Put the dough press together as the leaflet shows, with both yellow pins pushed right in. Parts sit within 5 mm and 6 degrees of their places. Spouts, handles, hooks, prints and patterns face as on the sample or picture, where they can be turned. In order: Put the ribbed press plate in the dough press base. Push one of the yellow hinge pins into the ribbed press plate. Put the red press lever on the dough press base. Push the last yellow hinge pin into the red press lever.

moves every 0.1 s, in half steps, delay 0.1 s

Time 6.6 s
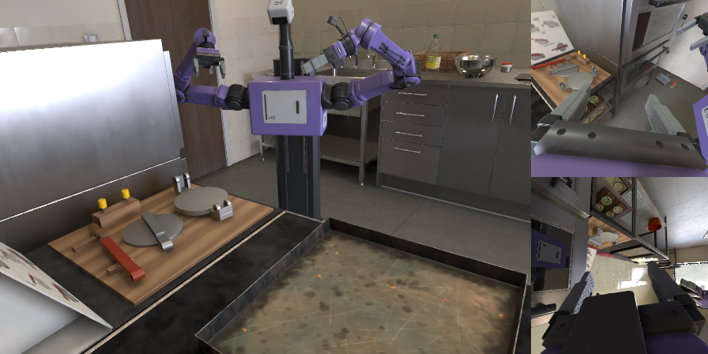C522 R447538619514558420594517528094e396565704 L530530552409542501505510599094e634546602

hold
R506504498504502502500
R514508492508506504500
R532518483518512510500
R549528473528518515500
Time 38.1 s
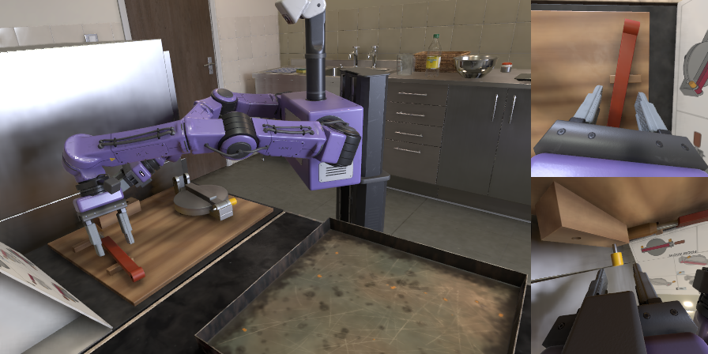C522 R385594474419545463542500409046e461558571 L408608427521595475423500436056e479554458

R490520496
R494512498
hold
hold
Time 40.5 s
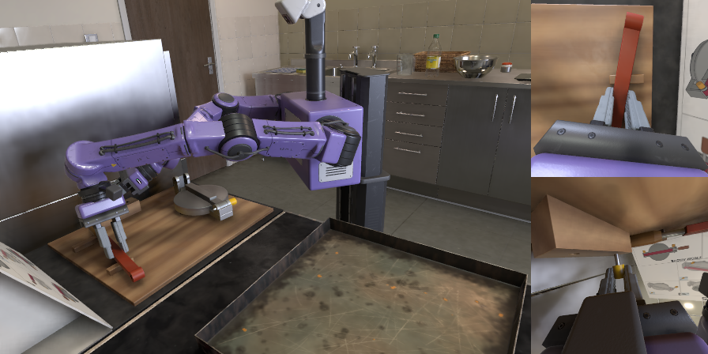C522 R382598473419545464541501409018e461561568 L408610427521595475423500436023e479555457

R504440502498502498500e500482508 L502484500
R508432506494504496500 L502468500
R516436518488512492500 L504444506
R525448533482522488500 L508426512
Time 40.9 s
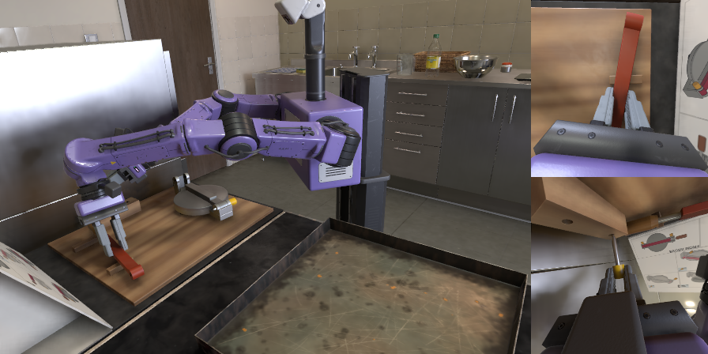C522 R383590473419546464541499409018e462558569 L409609427521595475423500436023e480554457

R539468553472534483500 L512412518502504502500
R552486567463544477500 L515410522502512502500
R562500576455552471500e487466558 L519422524502526502500
R566506580453556469500e489472558 L521440527502542500500
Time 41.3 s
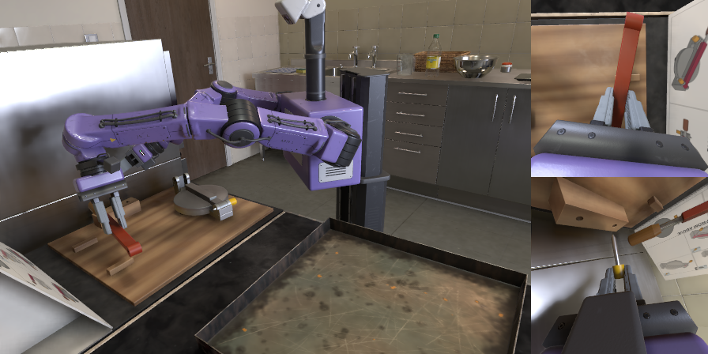C522 R390583481417549471521479404018e460551576 L410594430519595475421500439023e482547458

R568512584451558467500e489476556 L523462529504560500500
R570512584451558467500 L523480531506574502500
R572514584451558467500 L523492533506582502500e571440452
R572514582451558467500 L523496535506586504500e569454452
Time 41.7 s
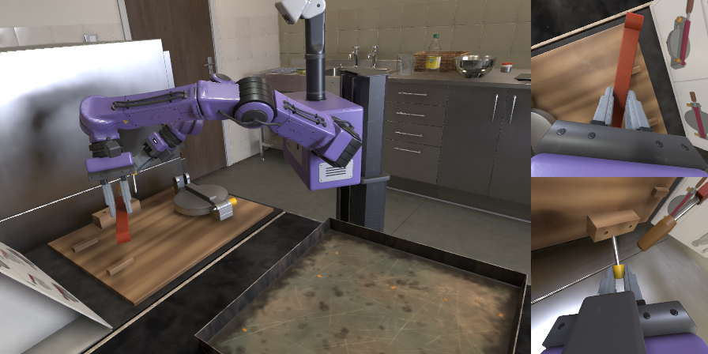C522 R399585493419556481489455411018e458546586 L413588434511595472407501465023e491535453

R572516580453558467500 L523496537506586502500
R570514578451558467500 L523496537506586502500
R570514570451558467500 L523496537506586502500
R570512562451560465500e509474550 L525498537506586502500
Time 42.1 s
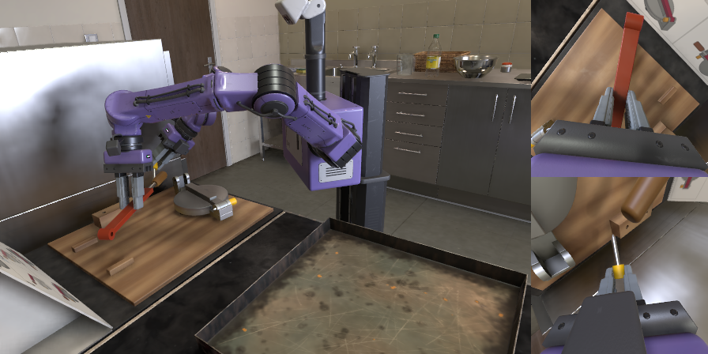C522 R411587507426566489454439436018e459541596 L417588440496596473401500514023e503528445

R567512550451560465500e509478544 L525498539506586502500
R565510544451558467500e509480542 L525498539506586502500
R563512538451558469500e511480544 L525496539506586502500
R565510536449558469500e513482546 L525498539506586500500
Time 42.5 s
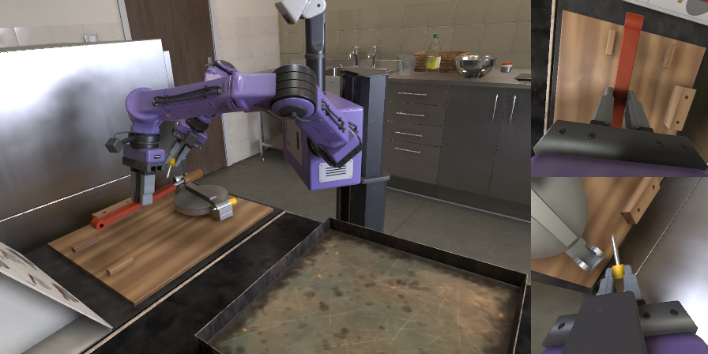C522 R423588516437577492427437474018e460536604 L421588446482597481421497561023e512528437

R565510534449558467500e513484550 L527498541506586500500
R565508534449558467500e515486554 L527498541506586500500
R563508532449558467500e515490558 L531498545506588502500
R563508532449558469500e517494560 L535498553506588502500
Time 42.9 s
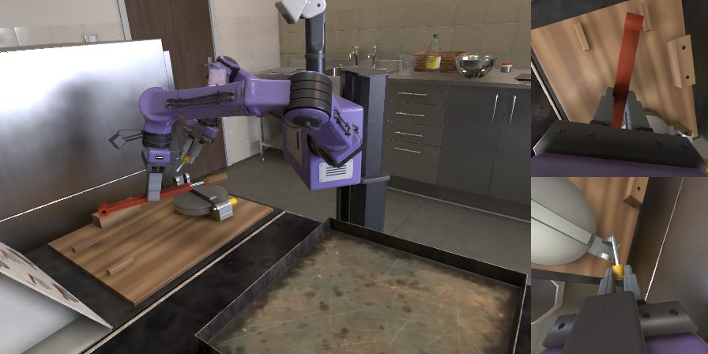C522 R434590523449585486415453523018e463533612 L426588454475597497466494594023e518530430

R563508530449558469500e518496564 L542502567506588502500
R563508530451556469500e518500564 L548502581506586502500
R557514529455552471500 L556506597506586502500
R549522525461544475500 L561508607506586500500
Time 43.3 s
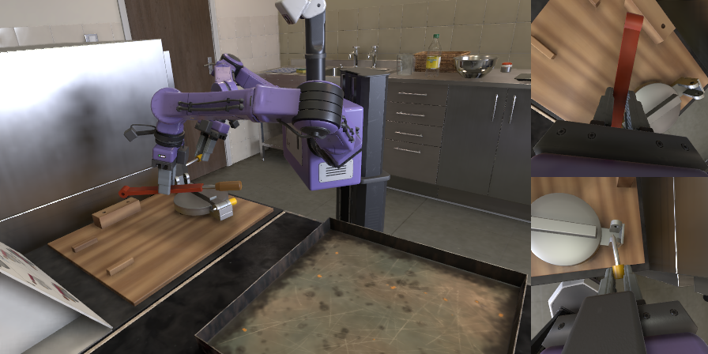C522 R445591528458588476423479560018e465532623 L432588465476596513517491598023e523534426

R536530519472534481500 L565512608504584500500
R524534513480522486500 L563514604504580500500
R514534508490512492500 L554516591504568500500
R506528504 L542516571504554500500
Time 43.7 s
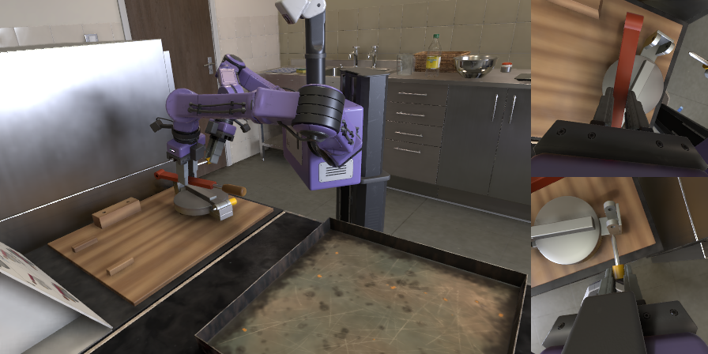C522 R451596531463588469435499576018e467534630 L443590483485596525561489579023e523535425

R502518500 L527514545504534500500
L515512526502520500500
L506508510
hold
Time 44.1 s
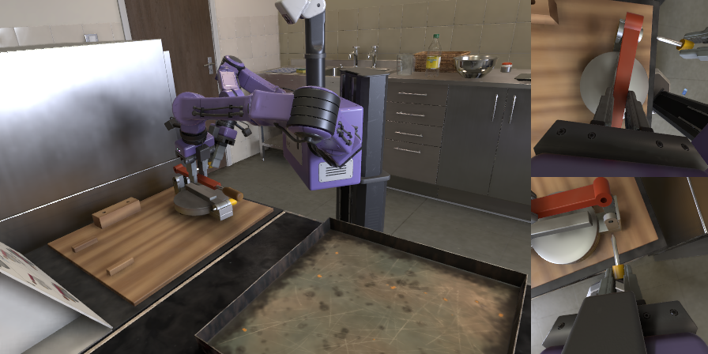C522 R451599531463588469436500577018e467535630 L447593491490595529576488564023e520536425

hold
hold
L502504500
L502510502
L502512502
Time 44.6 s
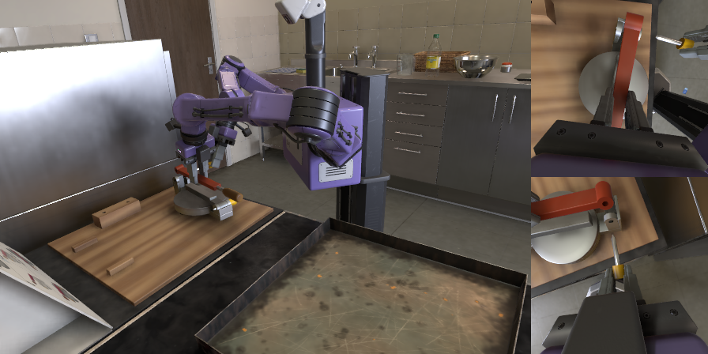C522 R451599531463588469436500577018e467535630 L447594491490595529576488564023e520536425

L500512500
hold
L500504498
L498500498
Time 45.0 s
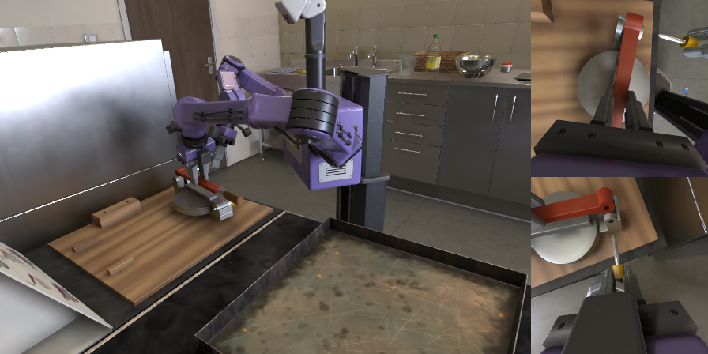C522 R451599531463588469436500577018e467535630 L447596491490595529576488564023e520537425

L496500496
L496500496
L498502498500500502500
L500504498494498506500
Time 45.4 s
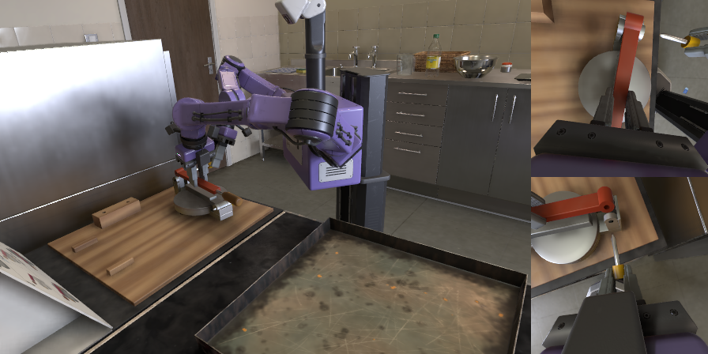C522 R451599531463588469436500577018e467535630 L447596491491595529576488564023e520537425

L500506500490498510500
L502508502488498514500
L502512502488500514500
L502516502
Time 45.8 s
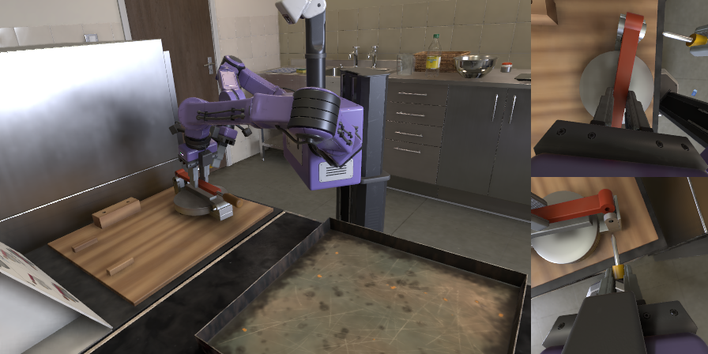C522 R451599531463588469436500577018e467535630 L447597491485596525576496564023e520537425

L502516502496500504500
L502516504
L500514504
L500510502
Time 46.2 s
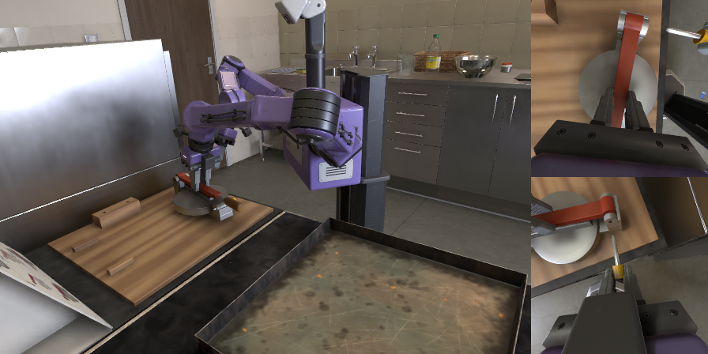C522 R451599531463588469436500577018e467535630 L447600491482596522576500564023e521537425

L500506502
L500504500
hold
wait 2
L500498500
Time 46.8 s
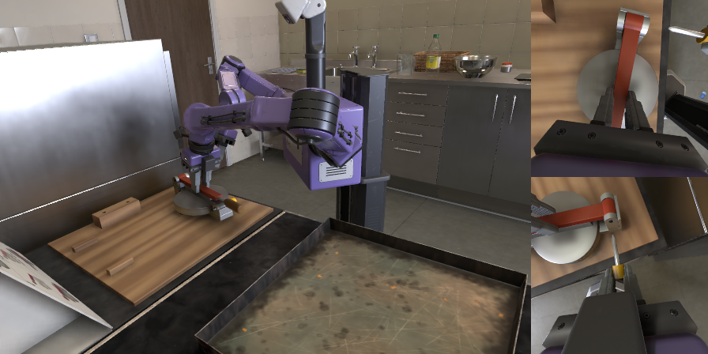C522 R451599531463588469436500577018e467535630 L447601491482596522577500564023e520537425

hold
hold
hold
L500500500500500500521
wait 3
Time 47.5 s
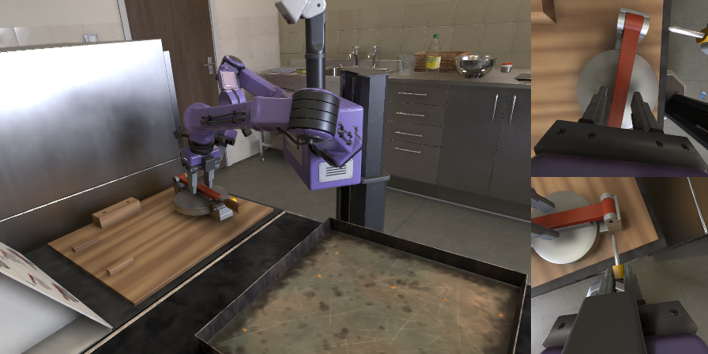C522 R451599531463588469436500577018e467535630 L447601491482596522577500564044e520537425

hold
R498502500 L500494502
R496502498 L500488502
R492506494 L492480506502500498500
R488508490498500502500 L482476510508500494497
R484512486 L465476521516498488500
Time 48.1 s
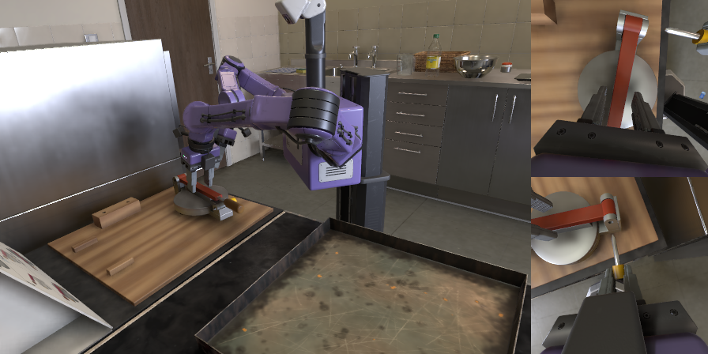C522 R451600531463588469436500577018e466535630 L447600492482596522576499564044e520537425

R482512486 L447482531524498483491
R484510488 L427494544531498477500
R490508490 L413506552539498471487
L407516556543496469500
